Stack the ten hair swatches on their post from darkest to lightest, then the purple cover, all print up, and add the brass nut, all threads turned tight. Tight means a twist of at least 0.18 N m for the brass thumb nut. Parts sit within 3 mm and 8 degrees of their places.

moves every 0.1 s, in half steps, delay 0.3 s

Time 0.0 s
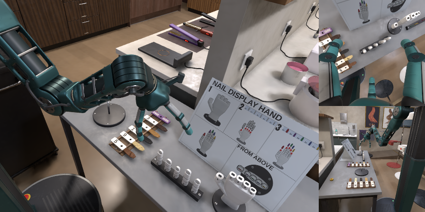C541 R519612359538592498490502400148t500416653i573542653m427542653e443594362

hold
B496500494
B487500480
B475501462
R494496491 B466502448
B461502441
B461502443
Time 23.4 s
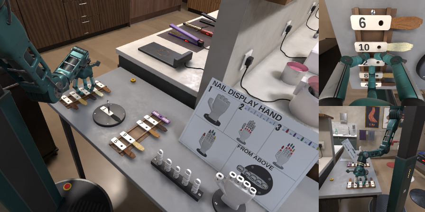C541 R423668466500600500533500406022t500485653i513508653m476514654e422606384

R500482500
R502460499
R505434496
R513416488
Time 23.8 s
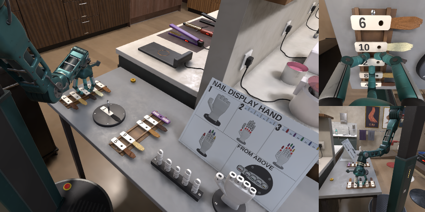C541 R423668466500600500533500406022t500485653i513508653m476514654e422606384

R529416471
R545430454498502501500
R557454439
R568474432
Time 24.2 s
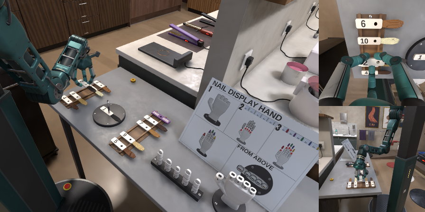C541 R426652464500600501533501406022t500485653i513508653m476514654e422606383

R572492427
R572502427
R572506427
R569506430
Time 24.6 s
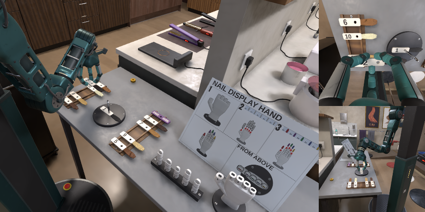C541 R439643451500600501532501405022t500485653i513508653m476514654e425608376

R560506441
R545504454
R526502476
hold
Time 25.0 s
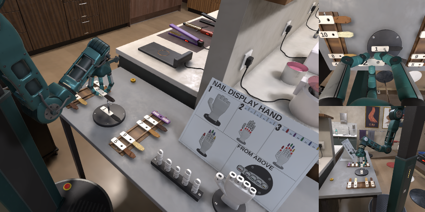C541 R454644435499600501532501405022t500485653i513508653m476514654e426609367

R500500500
hold
R500502500
R500510500499502498500
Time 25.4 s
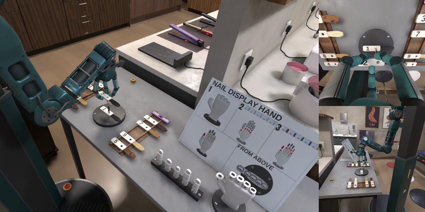C541 R459645431499600500532501405022t500485653i513508653m476514654e426610365

R499520498499504498500
R498526499
R500530500
R500542500
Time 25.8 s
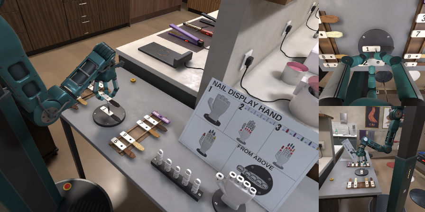C541 R459646431500600500532500405022t500485653i513508653m476514654e426610365

R500554500
R500558500
R500556500
R502544501
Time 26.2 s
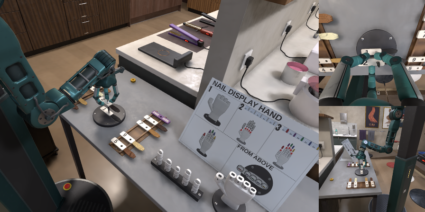C541 R459655431500600500531500405022t500485653i513508653m476514653e425610363

R503526503
R503510503
hold
hold
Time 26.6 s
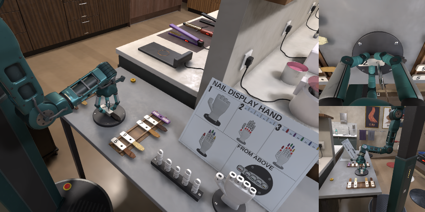C541 R459666431500600499531499405022t500485653i513508653m476514654e424610362

Rt500501498i498499498m489506500
Ri498499497m488507499
Rt500502497i497498497
R500500500t500501499i499499499m492505499
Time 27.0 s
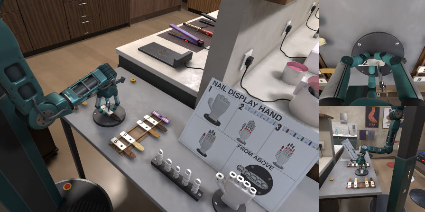C541 R459666431500600500531500405022t500485653i513508653m476514654e424610362

Rt500500501i501500501m500500499
Rt500499502m503498500
Rm505497500
Ri501500501
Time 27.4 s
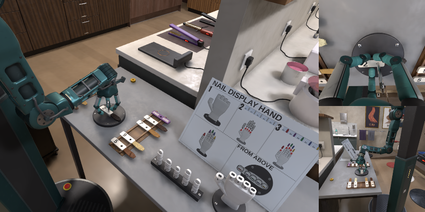C541 R459666431500600500531500405028t500487651i511506651m464521653e424610362

hold
hold
hold
R500486500
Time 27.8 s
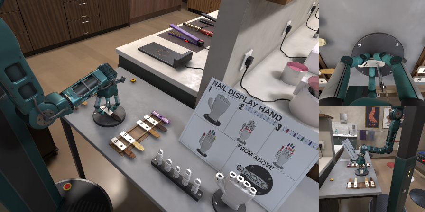C541 R459666431500600500531500405026t500486653i512507652m468518652e424610362

R504468499
R516446489
R530432474
R550442456
R570460446
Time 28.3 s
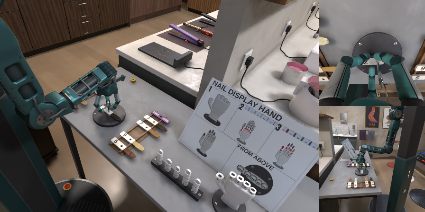C541 R460663431501600500531500405026t500486653i512507653m468518652e424610362

R586474458
R596484478498498501500
R602492493
R603498503
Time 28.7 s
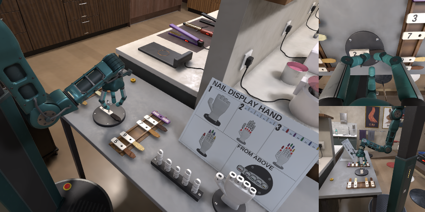C541 R470651422501600501531500405026t500486653i512507652m468518652e427610363

R604500505500498500500
R600498506
R585498504
R564498504
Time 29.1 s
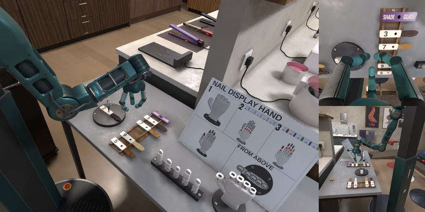C541 R492649420500600500532500405026t500486653i512507652m468518652e443606370

R534500502
hold
hold
R498498499
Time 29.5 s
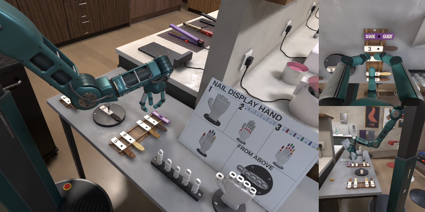C541 R510648421499600500533500405026t500486653i512507652m468518652e458599375

R500504500
R502534499
R502564499
R500576500
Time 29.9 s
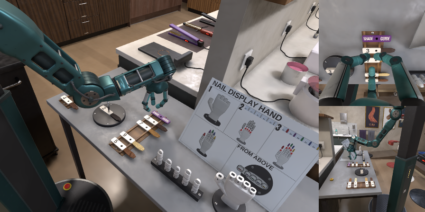C541 R512648421500600500532500405026t500486653i512507653m468518652e459598375

R500572500
R500554500
R500534500
R500514500
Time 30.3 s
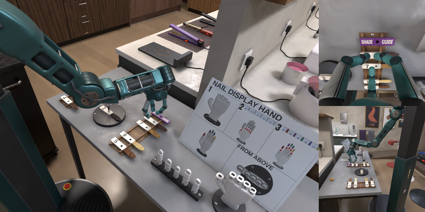C541 R512660421500600500532500405026t500486653i512507653m468518652e459598375

hold
hold
Rm510495500
hold
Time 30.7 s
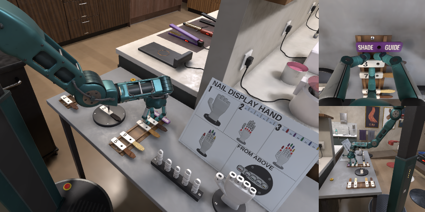C541 R512668421500600500532500405026t500486653i512507653m468518652e460597376

hold
Rm508495499
Rm512493498
Rt500500499m515492496
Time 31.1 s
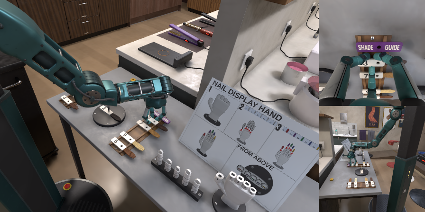C541 R512668421500600500532500405023t500486653i512507653m473515653e460598376

Rt500501499i499499499m516491495
Rt500502498i498499499m518490492
Rt500503498
hold
hold
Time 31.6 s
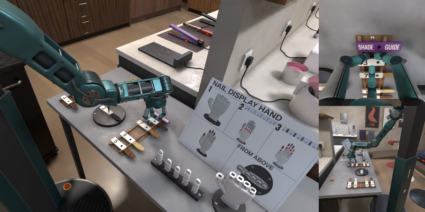C541 R512668421500600500532500405022t500485653i513507653m476514654e460598376

R500480500
R498456501
R492430502
R478412504
R452414508498500501500
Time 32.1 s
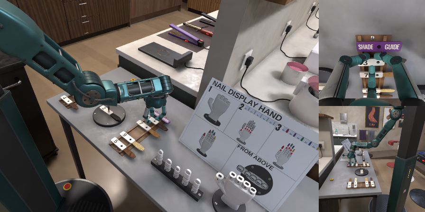C541 R512667421500600500532500405022t500485652i513508653m476514654e459598375

R429432513
R409458516
R399480517499500502500
R393496519
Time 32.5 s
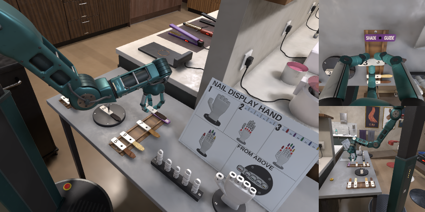C541 R507649422501600500532500405022t500485652i513508653m476514654e454601374

R393504519499502502500
R395506518
R399506519
R411504518
